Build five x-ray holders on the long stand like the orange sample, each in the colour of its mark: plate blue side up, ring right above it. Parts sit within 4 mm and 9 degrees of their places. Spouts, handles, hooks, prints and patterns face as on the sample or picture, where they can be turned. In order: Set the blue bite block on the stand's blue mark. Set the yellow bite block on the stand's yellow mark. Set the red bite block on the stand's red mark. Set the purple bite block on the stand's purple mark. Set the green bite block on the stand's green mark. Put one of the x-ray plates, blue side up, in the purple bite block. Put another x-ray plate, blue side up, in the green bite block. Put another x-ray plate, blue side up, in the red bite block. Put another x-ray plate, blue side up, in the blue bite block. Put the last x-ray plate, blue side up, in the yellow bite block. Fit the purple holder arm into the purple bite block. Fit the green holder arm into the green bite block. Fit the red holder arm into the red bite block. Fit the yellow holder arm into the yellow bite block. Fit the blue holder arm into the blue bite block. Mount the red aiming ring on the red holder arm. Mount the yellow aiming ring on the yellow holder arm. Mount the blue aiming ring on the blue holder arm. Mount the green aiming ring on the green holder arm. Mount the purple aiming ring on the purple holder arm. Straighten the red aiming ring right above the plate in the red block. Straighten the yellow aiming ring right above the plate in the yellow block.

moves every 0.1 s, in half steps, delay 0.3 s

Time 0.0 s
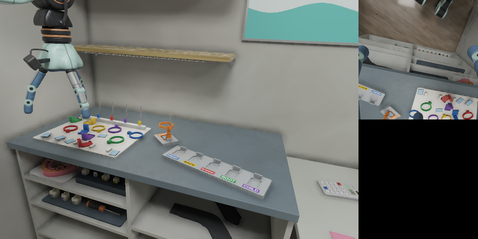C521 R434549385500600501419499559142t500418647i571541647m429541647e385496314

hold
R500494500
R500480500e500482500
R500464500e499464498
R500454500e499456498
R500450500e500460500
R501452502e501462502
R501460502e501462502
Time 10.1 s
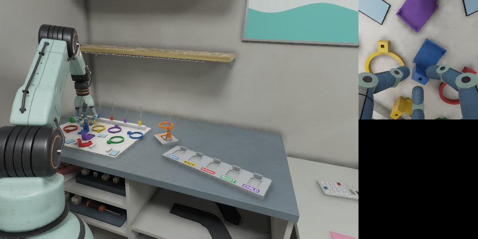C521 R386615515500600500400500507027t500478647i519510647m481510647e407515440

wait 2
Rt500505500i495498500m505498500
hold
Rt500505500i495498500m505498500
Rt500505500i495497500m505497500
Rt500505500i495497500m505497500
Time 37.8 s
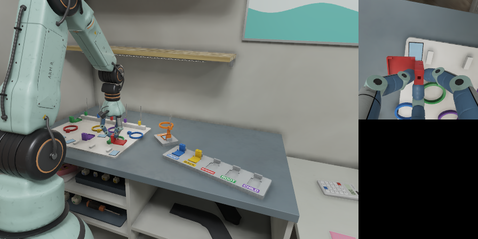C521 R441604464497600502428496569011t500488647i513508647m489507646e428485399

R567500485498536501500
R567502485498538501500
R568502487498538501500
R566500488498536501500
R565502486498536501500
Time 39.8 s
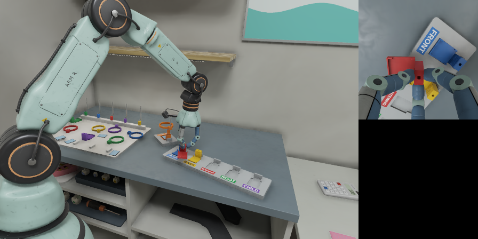C521 R516605449492600504557502582010t500488647i513508647m489507646e459498406

R567502485497538502500
R566502488498534501500
R566510488498530501500
R563520490498526501500
R543528496500514500500
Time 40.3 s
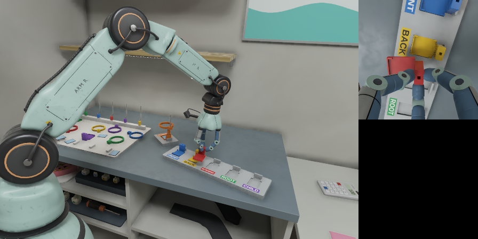C521 R533605446491599505580505560010t500488647i513508647m489507646e469504406

R522530500
R508518502
R503508501
hold
hold
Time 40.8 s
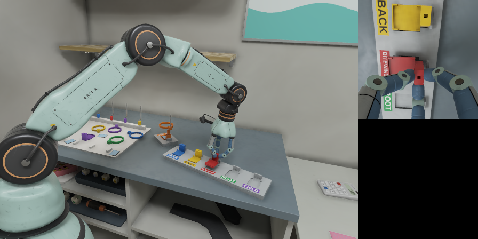C521 R545611444490599505588506547010t500488647i513508647m489507646e479514407

R502504503499504503500
R506510506498508504500
R507512503
R504510502
R503504498
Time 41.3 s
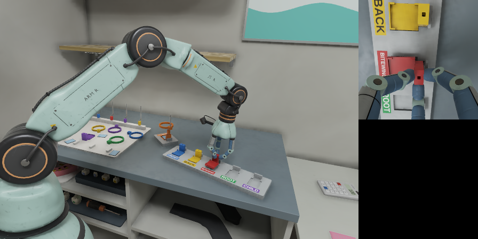C521 R545613445489599505589508544010t500488647i513508647m489507646e481516407

R505502497
R503502498
R500504500499500498500t501508496i490491493
R496506501496500493500t501509496
R492504503495500489500t501509496i489491494m507496496
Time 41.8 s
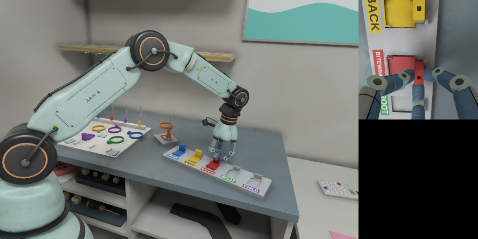C521 R546614445489599505590508544010t500487647i513508647m489507646e482517408

R496504501497500492500t501510496i488491494m508495496
R498502501498500497500t501510495i487490493m508495495
R500502500t501511495m509495495
Rt501510495
Rt501508497i490492495m507496497
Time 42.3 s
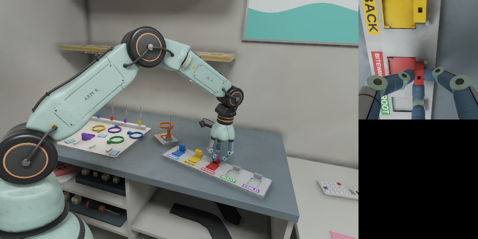C521 R545615445495600502590504543010t500488647i513508647m489506646e479515408

R500500500t500503499i497497498m502499499
R500498500t500499500i501500500m499500500
R500498500t500497500i503501500m497501500
R500498500t500495500i504502500m496502500
Rt500490499i507504499m492505500
Rt500493499i504502499m494503500
Rt500496499
Rm499501501
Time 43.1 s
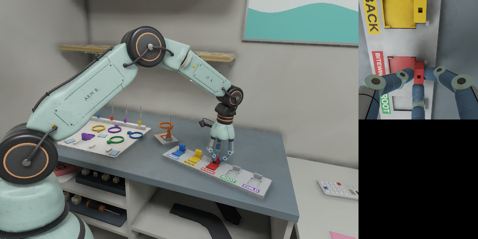C521 R545614445495600502590504543018t500483647i516509647m486508646e479514408

R500496500t500501500
R497478502
R488460503
R462454511500504500500
R434460519500508500500
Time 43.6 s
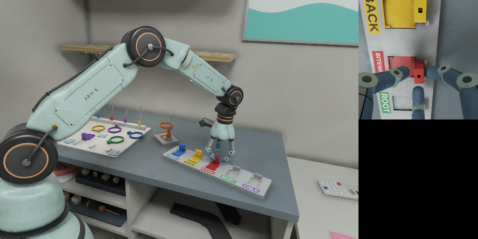C521 R545613445495600502590504543028t500478646i519511646m481511647e478513408

R414476525499510498500
R404492529497512499500
R398498530498514501500
R398498530500514500500
R400498529500514500500
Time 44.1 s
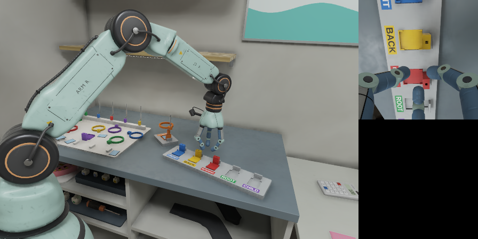C521 R530604449496600502592503538027t500478647i520511646m481511647e464502408

R400498529500514500500
R398500530498514501500
R400500529498514501500
R400500529500514500500
R399498528500514500500
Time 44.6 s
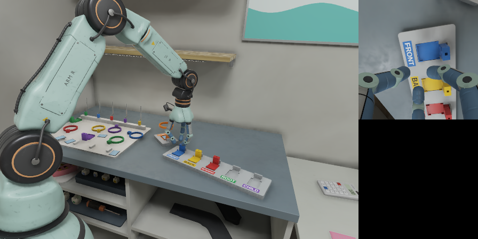C521 R501604458497600501597502525027t500478647i520511646m481511647e449494407

R400498529500514500500
R400500529500514500500
R398500530500514500500
R398498530500514500500
R400500529498514501500
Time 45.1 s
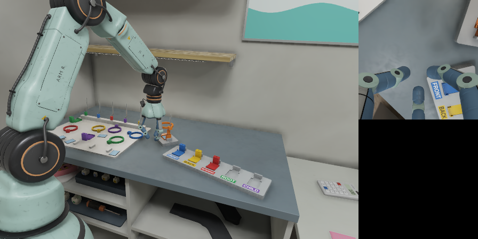C521 R473604466498600501599502512027t500478647i520511646m481511647e437489406

R400500529499514503500
R398500530500514500500
R400498529500514500500
R403498530500514500500
R403500530500514500500
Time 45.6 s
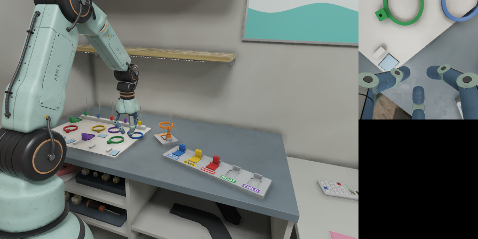C521 R448604473499600500600501499027t500478647i520511646m481511647e430489406

R398500530501514502500
R398500530501514502500
R403500530500514500500
R407502529500514500500
R418508525500512500500
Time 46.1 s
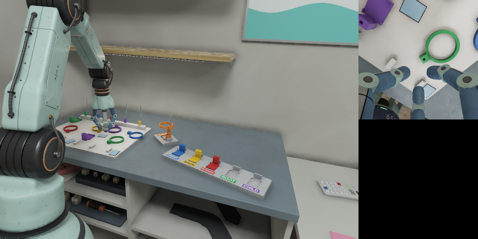C521 R417603482500600500599500485027t500478647i520511646m481511647e421491412

R434518519
R460526512501502502500
R480530506501502502500
R494520502
hold
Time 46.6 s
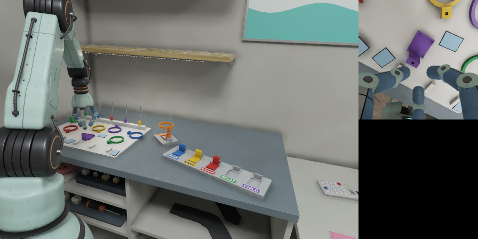C521 R395606488501600499597499475027t500478647i520511646m481511647e414495420

hold
hold
R501510497
R502522496
R503526498
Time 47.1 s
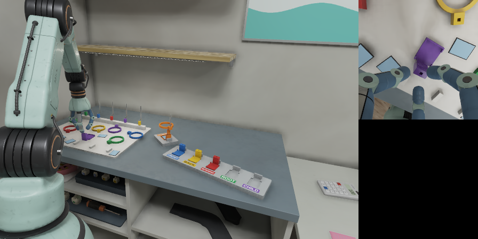C521 R394609489500600500597500474027t500478647i520511646m481511647e413496421

R502522499
R500516500
R500510500
R500504500
hold
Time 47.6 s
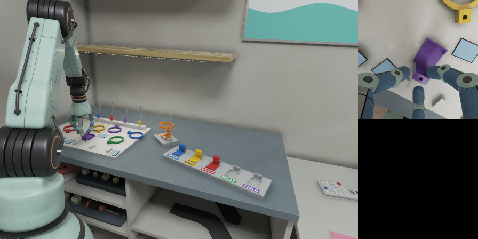C521 R394615488500600500597500475027t500478647i520511646m481511647e413498423

hold
Rt500505500i496498500m505497500
hold
Rt500505500i496498500m505497500
Rt500505500i496498500m505497499
Rt500505500i496498500m505497499
Rt500505500i496498500m505497500
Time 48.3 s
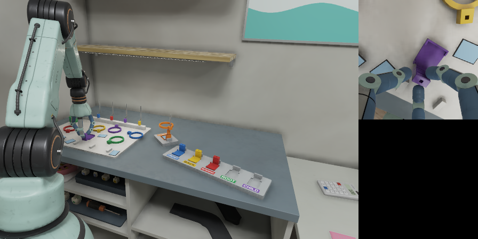C521 R394616488500600500597500475020t500483647i517510646m485509647e413498424

Rt500501499i498499499m502498499
Rt500504497i493496496m506496496
Rt500508495i489494493m511494493
Rt500509495i488493493m512494493
Rt500508496i489494494m511495494
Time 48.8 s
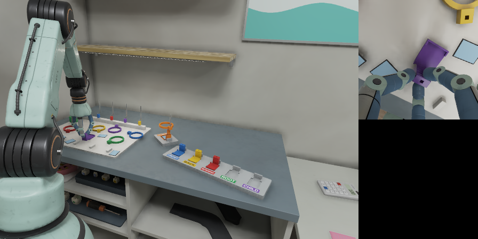C521 R394615488500600500597500475013t500486647i515508647m488507648e413498424

hold
hold
R502478499
R508456497500498500500
R527446490500490500500
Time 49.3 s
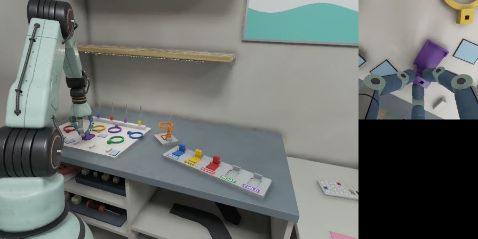C521 R394616488500600500597500475011t500487646i513508646m489506646e413498424

R548446483500480500500
R567466475501472502500
R577488471501466502500
R579500470498466501500
R580502469498464501500
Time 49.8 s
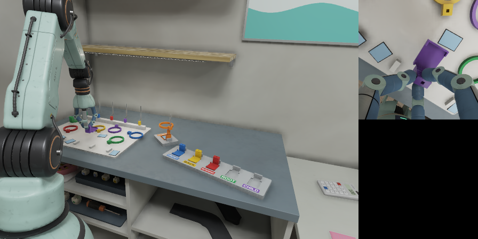C521 R404603484499600501599501488010t500488645i513507646m489506646e418492414

R579500470500464500500
R579500470500464500500t500506498m512496494
R580502469500464500500
R579500470500464500500
R580500472502464499500
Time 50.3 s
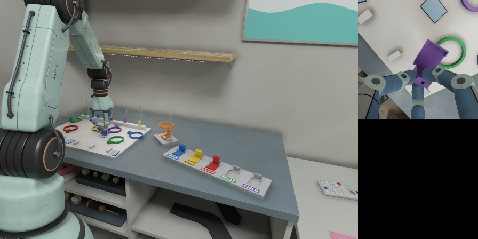C521 R424603477498600501598502519010t500488645i513507646m489506646e424489408

R579502470500464500500
R580500469500464500500
R580500469500464500500i488496494
R579502470502464499500
R580502472502464499500
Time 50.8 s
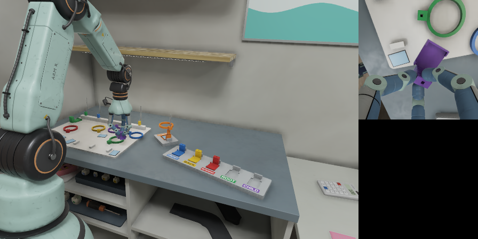C521 R449604468497600501584502554009t500489646i513507646m489506646e430487403

R580500469500464500500
R580500469500464500500
R581502471503462501500
R581502471503462501500
R580500469500464500500
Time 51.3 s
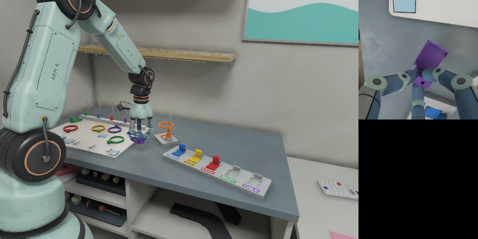C521 R471604460496600501561501579009t500489646i513507646m489506646e436488402

R579500470502464499500
R577502471502464499500t500505497m513496493
R579502470502464499500
R581502471502464499500
R581502471502464499500
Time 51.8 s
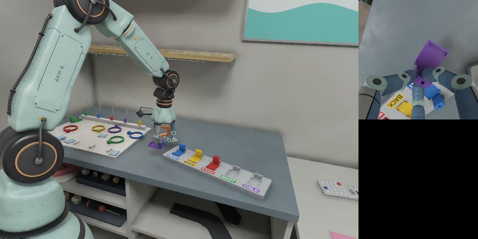C521 R493604452495600502530500595009t500489646i513507646m489506646e445490403

R580500469502464499500
R580500469503464501500
R581502471503464501500
R580502472502464499500
R579502470502464499500
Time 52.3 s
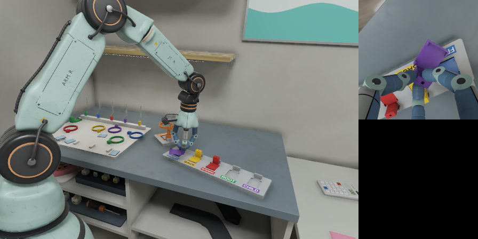C521 R516604443494600503496497600009t500489645i513507646m489506646e457496403

R579502470503464501500
R580502469504464499500
R580502469503464498500
R580500469502464499500t500504498i487496494
R580500472503466501500
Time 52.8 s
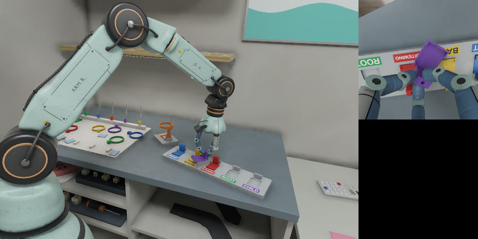C521 R538605435492600503462494592009t500489645i513507646m489506646e472504402

R581502471504466499500
R580502469503464498500
R580502469503464498500
R580504472504466499500
R575512475503472501500
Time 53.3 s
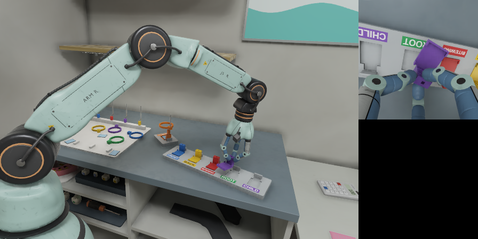C521 R558605428491600503436492576010t500489645i513507646m489506646e484514400

R563520480502480499500
R541528490502490499500
R522530497
R508520502m514497493
R503506501501500497500
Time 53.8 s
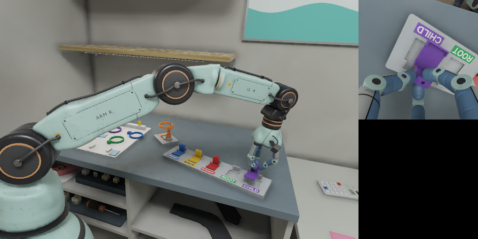C521 R578609421490599503418490556010t500489645i513507646m489506646e501538395

hold
Rt500503499i487497494m513497493
R501502502
R503506505502500503500
R507512507504502507500
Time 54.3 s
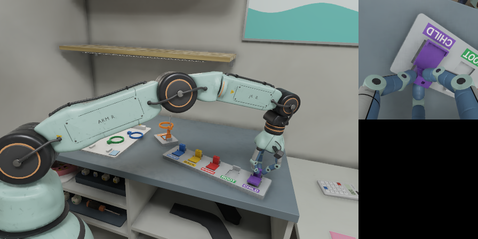C521 R579612421491600504418491556010t500489645i513507646m490507646e502540395

R506512506503502505500
R504510502
R503504498m514497493
R505502497
R503504498m513497493
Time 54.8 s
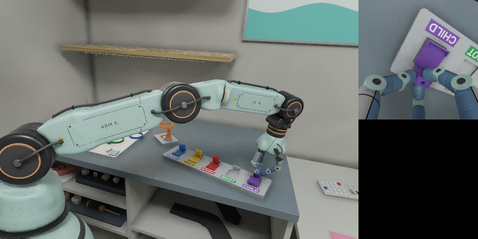C521 R580614422488599506419487557010t500488646i513508646m490507646e504547395

R502504499499500498500
R497504502496500493500
R492504503494500487500
R494502502
R497502502
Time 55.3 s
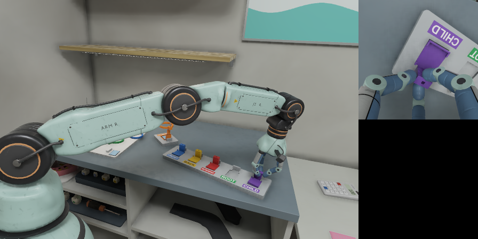C521 R581615422490599505418489557010t500489646i513508646m490507646e504546395

hold
hold
R500500500t500502499i490498495m510498495
Rt500501500i496499499m504499499
R500498500t500499500i501500500m499500500
Rt500497500i503502500m497502500
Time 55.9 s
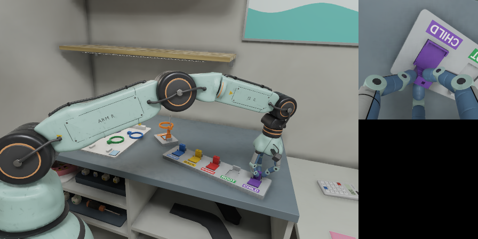C521 R580615422494600503418493557010t500489646i514508646m489507646e501540396

Rt500495500i504503500m496503500
Rt500491500i506504500m493504500
Ri504502500
Ri501500500
R500496500t500498501
R497478499
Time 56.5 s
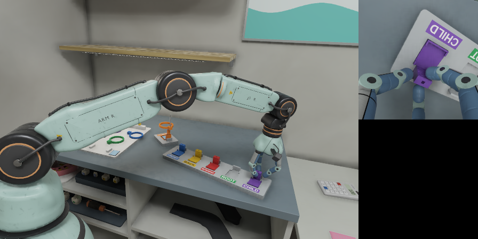C521 R580615422494600503418493557026t500480646i520511646m483511646e501540396

R488458500
R460452505
R427460509
R407474518499498503500
R400492527
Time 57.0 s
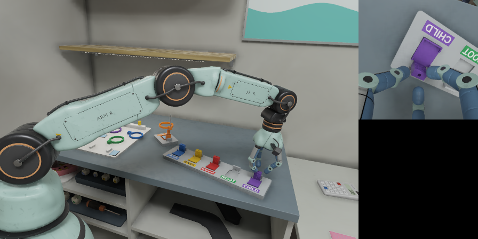C521 R576608423494600503418493557028t500478647i519511646m481511646e497532397

R403500534502498503500
R401500538502498503500
R402500540
R401498543501498504500
R403498542
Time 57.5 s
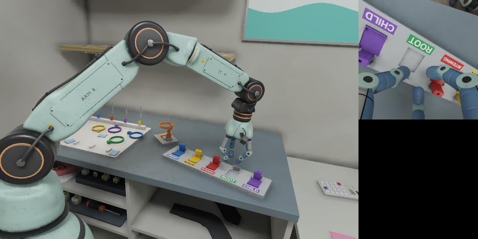C521 R549605430493600504417492556028t500478647i519511646m481511646e479509400

R404500543502498503500
R404500543
R404500546502498503500
R405500545
R407500544501500504500
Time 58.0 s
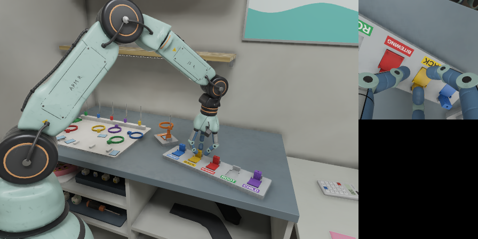C521 R525605441491599505417490555028t500478647i519511646m481511646e466500403

R406498547502498503500
R406498547502498503500
R406500547
R406500547502498503500
R409500547502498503500
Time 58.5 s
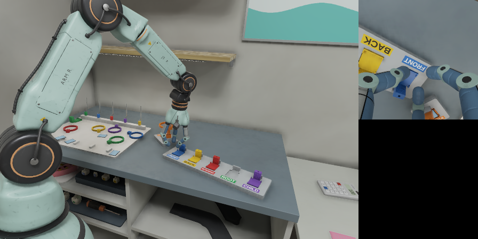C521 R496604455489599506416487553028t500478647i519511646m481511646e449492405

R407500548
R406500549502500503500
R406500549502498503500
R408500550502498503500
R407500551502498503500
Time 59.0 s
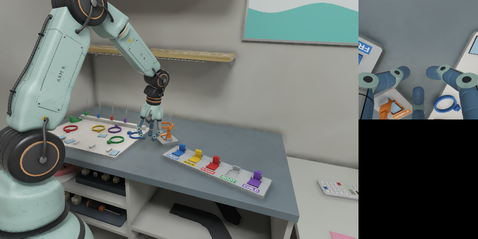C521 R469604468487599507416485552028t500478647i519511646m481511646e439490406

R407500551502498503500
R410500552502498503500
R410500552502498503500
R410500552502500503500
R409500554505500504500
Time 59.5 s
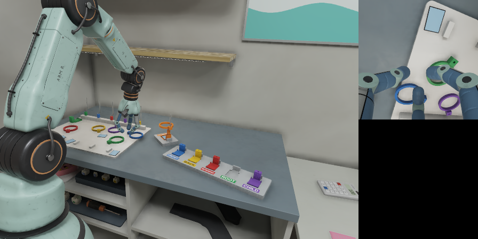C521 R443604482485599508415483551028t500478647i519511646m481511646e432491411

R411500553
R411500553502498503500
R409500554
R411500553502498503500
R412500555
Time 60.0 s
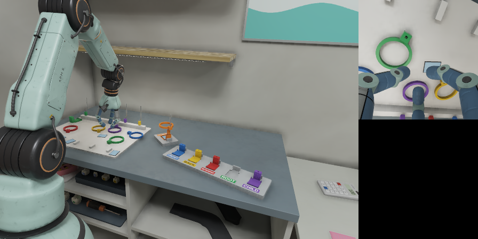C521 R420604495483598509416481550028t500478647i519511646m481511646e427494416

R413500554502500503500
R408502557502500503500
R410502556504498502500
R409500559504498502500
R412500559502498503500
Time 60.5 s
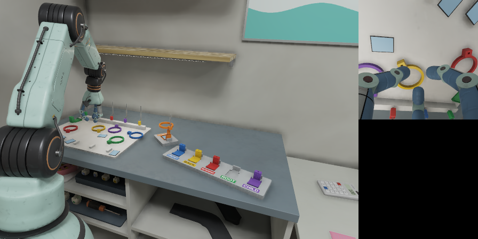C521 R393604511481598510415478549028t500478647i519511646m481511646e416503429

R415500560502498503500
R419500562505500504500
R424502566
R439510561
R452520555501498502500
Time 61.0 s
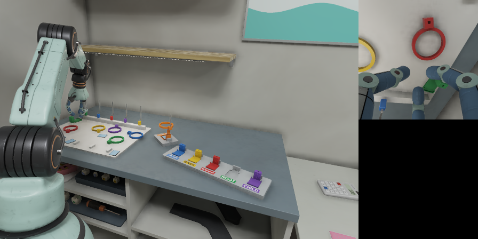C521 R368604528479597511415476547028t500478647i519511646m481511646e405517441

R472528537
R486530519
R495518508
hold
hold
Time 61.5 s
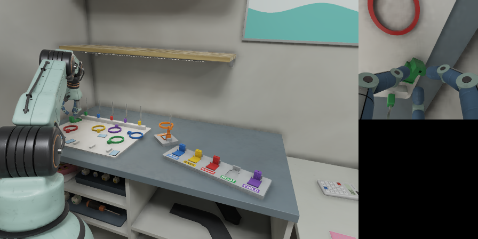C521 R357610539478597511415475546028t500478647i519511646m481511646e397536450

R502500499
hold
hold
R497508502
R494516502500502500500
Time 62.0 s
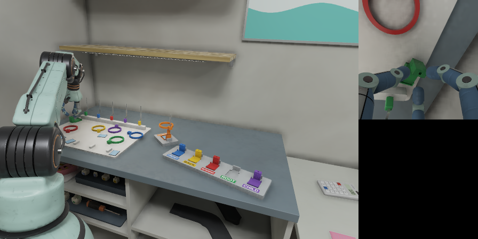C521 R357610540478597512415475546028t500478647i519511646m481511646e397536450

R496520501
R500518500
R502516499
R500512500
hold
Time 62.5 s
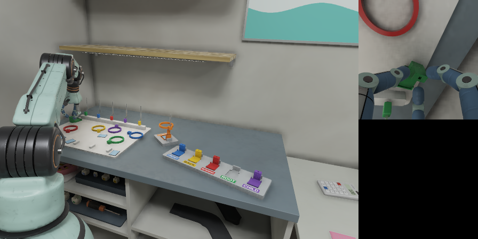C521 R356614540478597512415475547028t500478647i519511646m481511646e397538451

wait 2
Rt500505500i496498501m503498501
hold
Rt500505500i496498500m504497500
Rt500505500i495497500m505497500
Rt500505500i495497500m505497500
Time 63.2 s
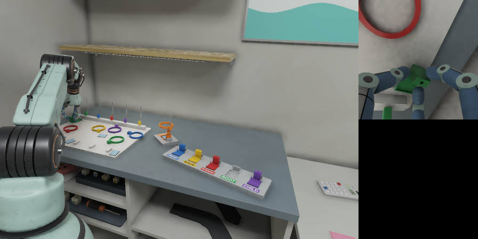C521 R356616540478597512415475547026t500479647i518510646m481511646e397538451

Rt500505500i495497500m505497500
Rt500502499i498499499m502499499
Rt500504497i494497496m506497496
Rt500507496i490494494m510494494
Rt500509496i487493493m513493493
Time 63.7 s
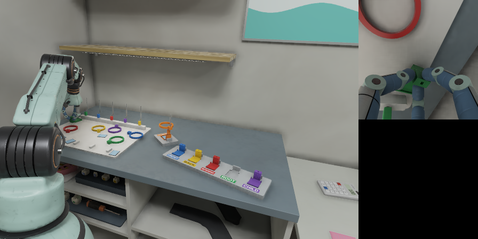C521 R356616540478597512415474547013t500486647i513507648m486508648e397538451

Rt500509496
Rm512494494
hold
hold
R502478499
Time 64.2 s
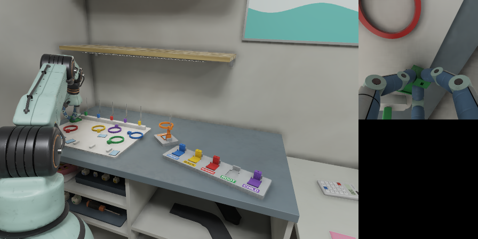C521 R356616540478597512415475547010t500488646i512506646m488507646e397538451

R507454493500502500500
R520442475498510501500
R534446457494520502500
R549466447491528501500
R560488442490532499500
R567498442490534499500
